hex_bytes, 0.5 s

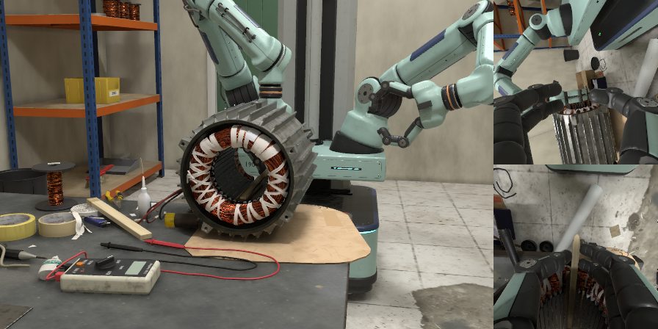R 58 295 1377, -1 100 -7, 97 0 -23, 10, tips 0 -17 177, 15 15 178, -15 15 179. L 325 172 1361, -79 34 51, 27 94 -21, 42, tips 0 33 159, 15 -31 160, -15 -32 160. Camera 390, 0 21 98, 100 0 0

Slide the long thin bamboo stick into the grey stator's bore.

800800800800800800E478007B680980084D80880085880A800800800800800800B98800800800800800800800800800
